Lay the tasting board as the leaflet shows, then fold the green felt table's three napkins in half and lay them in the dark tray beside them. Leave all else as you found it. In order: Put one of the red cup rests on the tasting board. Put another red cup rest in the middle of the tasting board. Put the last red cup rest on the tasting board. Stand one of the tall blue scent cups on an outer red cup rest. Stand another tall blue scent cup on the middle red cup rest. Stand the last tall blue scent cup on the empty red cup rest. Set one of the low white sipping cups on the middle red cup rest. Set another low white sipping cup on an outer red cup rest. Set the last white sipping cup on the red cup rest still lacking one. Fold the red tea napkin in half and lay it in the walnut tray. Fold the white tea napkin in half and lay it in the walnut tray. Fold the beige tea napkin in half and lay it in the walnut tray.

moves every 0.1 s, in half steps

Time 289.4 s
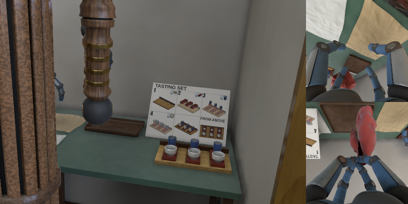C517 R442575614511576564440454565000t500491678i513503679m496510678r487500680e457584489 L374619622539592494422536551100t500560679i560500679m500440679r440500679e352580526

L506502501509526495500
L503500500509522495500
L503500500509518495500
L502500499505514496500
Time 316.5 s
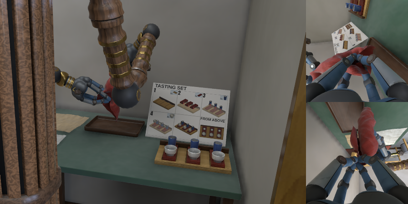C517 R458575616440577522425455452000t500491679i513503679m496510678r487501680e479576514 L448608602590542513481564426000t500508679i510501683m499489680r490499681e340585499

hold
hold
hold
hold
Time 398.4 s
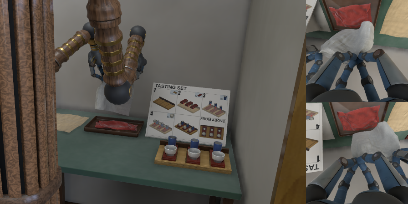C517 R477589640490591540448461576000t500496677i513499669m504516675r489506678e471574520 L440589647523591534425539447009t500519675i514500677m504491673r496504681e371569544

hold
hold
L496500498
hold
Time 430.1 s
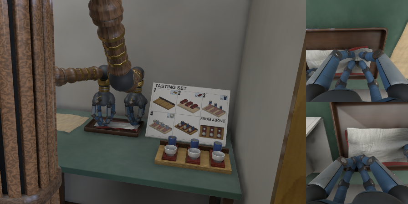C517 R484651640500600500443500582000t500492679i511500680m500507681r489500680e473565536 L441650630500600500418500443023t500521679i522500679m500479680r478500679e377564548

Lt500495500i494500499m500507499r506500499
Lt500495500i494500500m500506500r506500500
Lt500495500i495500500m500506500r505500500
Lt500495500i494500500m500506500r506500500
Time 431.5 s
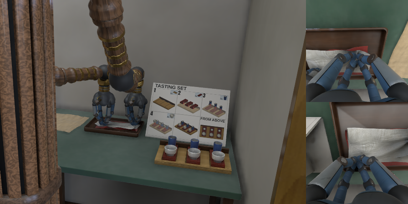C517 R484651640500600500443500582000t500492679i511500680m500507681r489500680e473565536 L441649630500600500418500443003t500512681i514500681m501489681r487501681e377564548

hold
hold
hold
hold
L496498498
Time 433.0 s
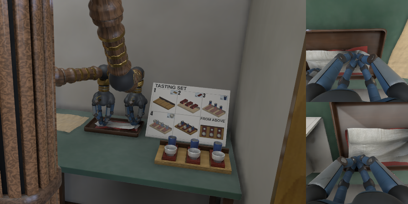C517 R484651640500600500443500582000t500492679i511500680m500507681r489500680e473565536 L441649629500600500418500443003t500511681i514500681m501489681r487501681e377565548

L499494498
L500488497
L500482497
L501480494
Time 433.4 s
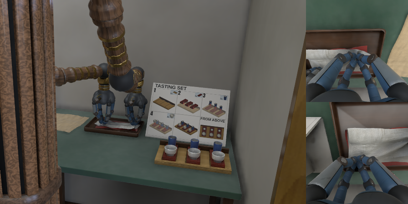C517 R484651640500600500443500582000t500492679i511500680m500507681r489500680e473565536 L441647629500600500418500443003t500511681i514500681m501489681r487501681e377565547

L502478496
L502478496
L502482496
L500488497
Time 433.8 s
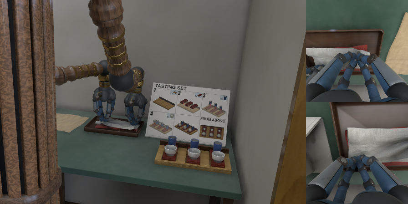C517 R484651640500600500443500582000t500492679i511500680m500507681r489500680e473565536 L442643629500600500418500443003t500511681i514500681m501489681r487501681e377565547

hold
L499496498
hold
hold
L497492500
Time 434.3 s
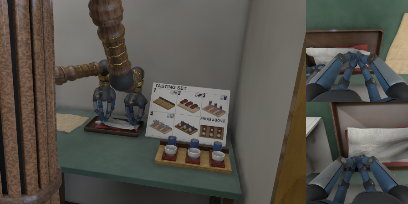C517 R484651640500600500443500582000t500492679i511500680m500507681r489500680e473565536 L442642629499600500418500443003t500512681i514500681m501489681r487501681e377565547

L500488503
L499482506
L501476507500500497500
L502468512
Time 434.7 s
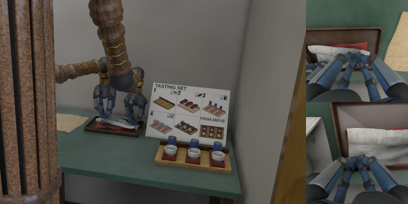C517 R484651640500600500443500582000t500492679i511500680m500507681r489500680e473565536 L442638630501600500418501443003t500512681i514500681m501489681r487501681e377565548

L503468513
L501470514
L500476513
L500482510
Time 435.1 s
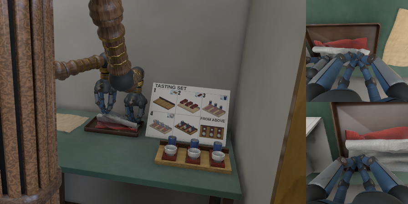C517 R484651640500600500443500582000t500492679i511500680m500507681r489500680e473565536 L443632634501600500418501443003t500512681i514500681m501489681r487501681e378563550

L498486507
L497492503
hold
hold
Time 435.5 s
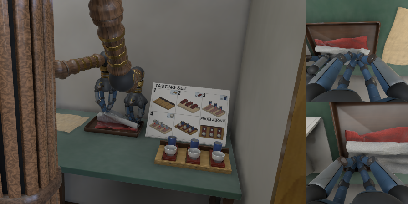C517 R484651640500600500443500582000t500492679i511500680m500507681r489500680e473565536 L443631634501600500418501443003t500511681i514500681m501489681r487501681e379562551

hold
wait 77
L495504494
L494510489
L494512487
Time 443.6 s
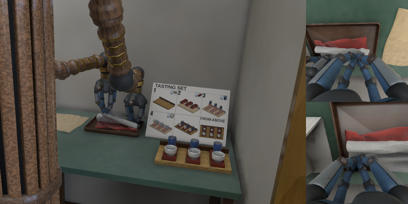C517 R484651640500600500443500582000t500492679i511500680m500507681r489500680e473565536 L443633633501600500418501443003t500512681i514500681m501489681r487501681e378563550

L494512487
L494512487500500503500
L496510488
L497506493
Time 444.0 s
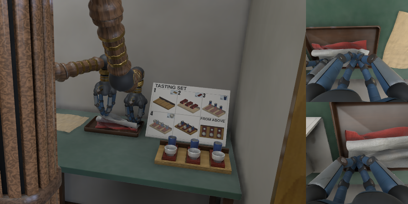C517 R484651640500600500443500582000t500492679i511500680m500507681r489500680e473565536 L442636631499600500418499443003t500512681i514500681m501489681r487501681e378564549

hold
hold
hold
Lm499497500r496499500
Lm499493501r493499501
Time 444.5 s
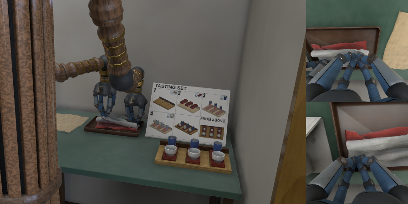C517 R484651640500600500443500582000t500492679i511500680m500507681r489500680e473565536 L442636631499600500418499443003t500508679i513495680m499485682r483499682e378564549

Lm499493501r493500501
Lm503493501r493501501
Lm504493500r493500500
Lm505493500r493500500
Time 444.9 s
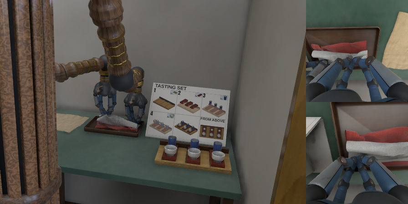C517 R484651640500600500443500582000t500492679i511500680m500507681r489500680e473565536 L442636631499600500418499443006t500495671i503481675m495470685r476500682e378564549

Lm505493500r493500500
Lm504493500r493500500
Lm501493500r493500500
Lm500493499r493500499
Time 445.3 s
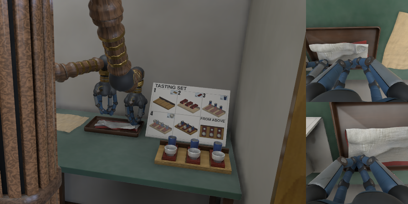C517 R484651640500600500443500582000t500492679i511500680m500507681r489500680e473565536 L442636631499600500418499443013t500494671i497481671m500461685r468500682e378564549

Lm500493499r493500499
Lm500493499r493500499
Lm500493499r493500499
L496498498t500514505i506514502m500525495r519500498
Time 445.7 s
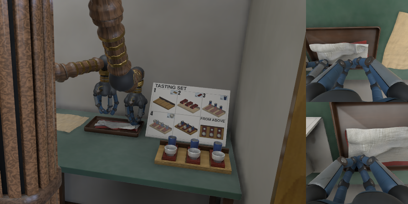C517 R484651640500600500443500582000t500492679i511500680m500507681r489500680e473565536 L442636631499600500418499443021t500495671i497481670m500455683r460500681e378564549

L490500500t500526508i526517508m500521496r515500498
L483502501t500530507i526514508m500516496r511500498
L476504502t500517503i526506508
L470504504502500499500t500509501i513503503
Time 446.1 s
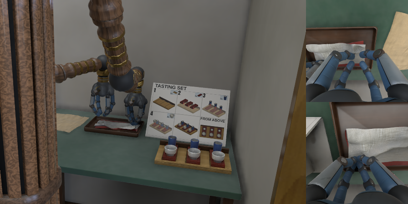C517 R484651640500600500443500582000t500492679i511500680m500507681r489500680e473565536 L438637631499600500418500443030t500525679i522497678m500475679r474500679e376565548

L464506503t500502500
L461508503
L464508503
L473504504i500501500
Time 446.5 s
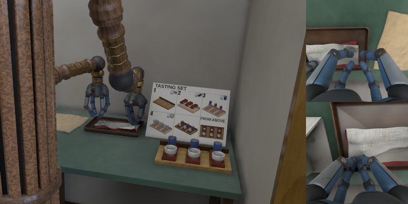C517 R484651640500600500443500582000t500492679i511500680m500507681r489500680e473565536 L431639632500600500418500443032t500526679i526499679m500475679r474500679e372568546

L478502502
L484502500
hold
hold
hold
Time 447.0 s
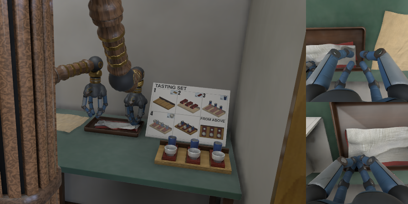C517 R484651640500600500443500582000t500492679i511500680m500507681r489500680e473565536 L429639633500600500418500443032t500526679i526500679m500475679r474500679e370569545

L502502499499500498500
L505506496
L508512494
L511516491
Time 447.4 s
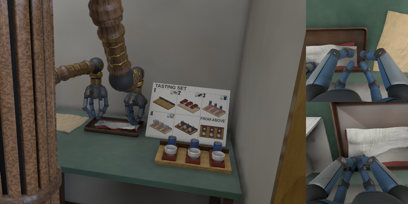C517 R484651640500600500443500582000t500492679i511500680m500507681r489500680e473565536 L430641632501600500418500443032t500526679i526500679m500475679r474500679e371568546

L512522490
L511528491
L506528495
L502524496
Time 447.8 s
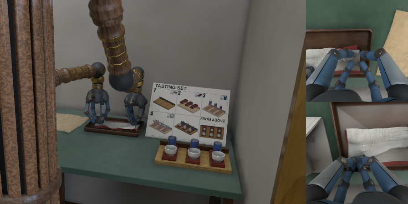C517 R484651640500600500443500582000t500492679i511500680m500507681r489500680e473565536 L432647631500600500418500443032t500526679i526500679m500475679r474500679e372568546

L500518497
L497510497
L499504498
hold
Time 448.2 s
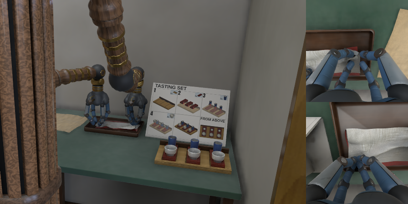C517 R484651640500600500443500582000t500492679i511500680m500507681r489500680e473565536 L433650631501600500418500443032t500526679i526500679m500475679r474500679e372568546

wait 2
L497498497t500496500i496500500m500505500r505500500
hold
Lt500496500i495500500m500505500r505500500
L497498497t500496500i495500500m500506500r506500500
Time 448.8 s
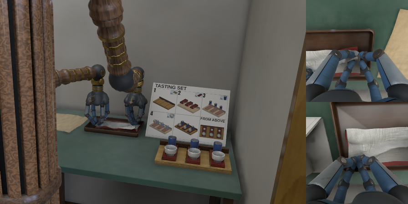C517 R484651640500600500443500582000t500492679i511500680m500507681r489500680e473565536 L432650631501600500418500443024t500522679i523500679m500479679r478500679e372568546

L499498496t500496500i495500500m500505500r506500500
Lt500496500i495500500m500506499r506500499
Lt500496500i495500500m500506499r506500499
L497500497t500496500i495500500m500505500r506500500
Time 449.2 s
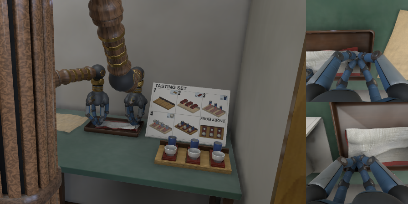C517 R484651640500600500443500582000t500492679i511500680m500507681r489500680e473565536 L433650630501600500418500443012t500517679i517500679m500485679r485500679e372568545

Lt500495500i495500500m500505500
L497498497t500495500i494500500m500505500r505500500
Lt500495500i493500499m500506499r506500499
L499498496501500502500t500495500i492500499m500508500r508500501
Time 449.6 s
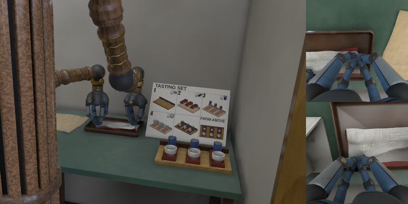C517 R484651640500600500443500582000t500492679i511500680m500507681r489500680e473565536 L432650630501600500418500443006t500513680i514500681m500487681r488500681e372568545

Lt500494499i495500498m500510500r509500500
Lt500492499m501511498r511500498
Lt500491499i496499497
Lt500491495i484499492m501517492r518500492
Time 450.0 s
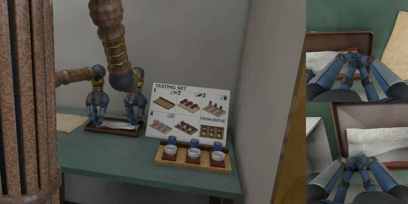C517 R484651640500600500443500582000t500492679i511500680m500507681r489500680e473565536 L432650630500600500418500443000t500510682i515502682m500490684r489500684e372568545

Lt500480486i465498482m500534480r535500479
Lt500470478i452498469m500549466r550500465
Lt500467476i451498464m501551461r553499460
Lt500468477r553499461
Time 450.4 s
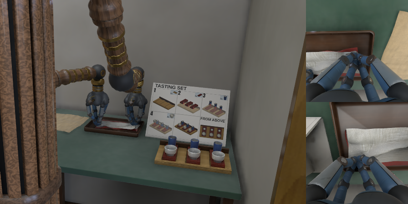C517 R484651640500600500443500582000t500492679i511500680m500507681r489500680e473565536 L432650630500600500418500443000t500510681i511503683m499491683r490501684e372568545

Li451497463
L497498500
L497492500
L496486501
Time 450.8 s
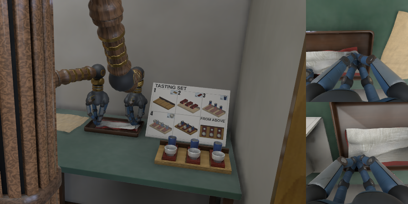C517 R484651640500600500443500582000t500492679i511500680m500507681r489500680e473565536 L432649630500600500418500443000t500509681i511503683m499491683r490501684e372568545

L494480502
L494476502499500498500
L494474502
L494476502
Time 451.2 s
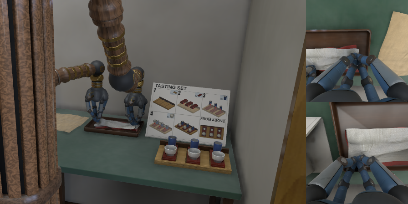C517 R484651640500600500443500582000t500492679i511500680m500507681r489500680e473565536 L431644631501600500418500443000t500509681i511503683m499491683r490501684e371569545

L496480501
L496488501
L497494500
hold
hold
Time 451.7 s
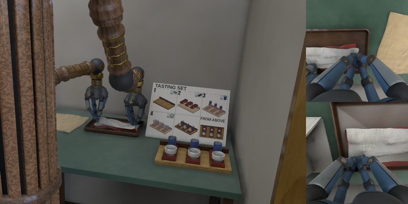C517 R484651640500600500443500582000t500492679i511500680m500507681r489500680e473565536 L431642631501600500418500443000t500509681i511503683m499491683r490501684e371569545

hold
L498496501499500496500
L498492501499500493500
L498486504498500488500
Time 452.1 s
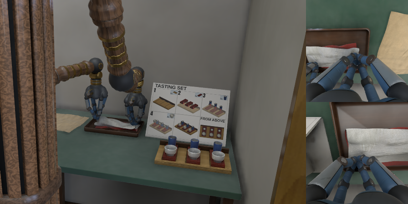C517 R484651640500600500443500582000t500492679i511500680m500507681r489500680e473565536 L431641631504600499418503443000t500509681i511503683m499491683r490501684e370569545

L498482507496500483500
L498480510495500478500
L499480508496500475500
L500478510496500473500
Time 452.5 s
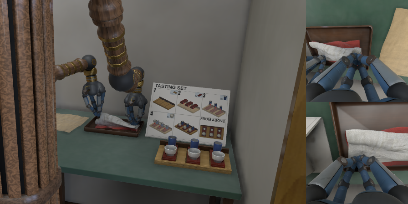C517 R484651640500600500443500582000t500492679i511500680m500507681r489500680e473565536 L432637633521598496420515442000t500509681i511503683m499491683r490501684e367570545

L498480510494500474500
L498480510494500474500
L500480510496500473500
L500482510496500473500
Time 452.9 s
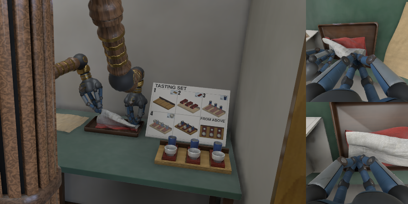C517 R484651640500600500443500582000t500492679i511500680m500507681r489500680e473565536 L433632636540592493424528442000t500509681i511503683m499491683r490501684e364571545

L500484510494500474500
L501486507495500478500
L501488507498500481500
L499490506497500484500
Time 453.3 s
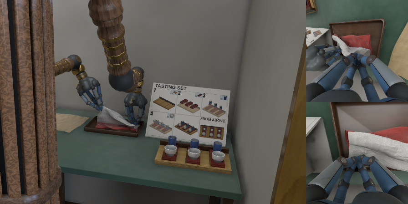C517 R484651640500600500443500582000t500492679i511500680m500507681r489500680e473565536 L434630638553584490429538441000t500510681i511503683m499491683r490501684e362571545

L500492503498500488500
hold
hold
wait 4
L497502500
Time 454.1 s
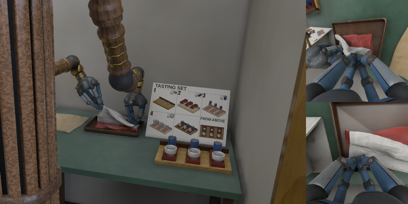C517 R484651640500600500443500582000t500492679i511500680m500507681r489500680e473565536 L434629638556582490431540440000t500510681i511503683m499491683r490501684e362571546

L496506501
L496510501
L496512501
L493518501
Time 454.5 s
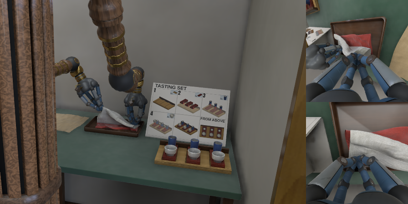C517 R484651640500600500443500582000t500492679i511500680m500507681r489500680e473565536 L434632639556582490431540440000t500510681i511503683m499491683r490501684e361571546

L492522499
L493522495
L494520492
L493520488
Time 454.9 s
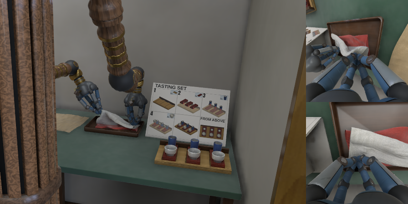C517 R484651640500600500443500582000t500492679i511500680m500507681r489500680e473565536 L432637638556582490431540440000t500510681i511503683m499491683r490501684e361571546

L493520485
L493518482
L493516482
L494514479500500503500
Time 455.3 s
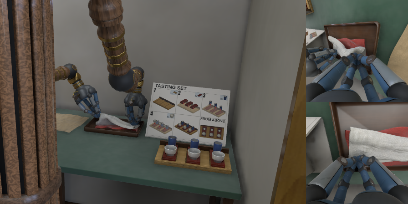C517 R484651640500600500443500582000t500492679i511500680m500507681r489500680e473565536 L431641635556582490431540440000t500510681i511503683m499491683r490501684e360573543

L495512478
L494512477501500502500
L494510477501500502500
L495506478
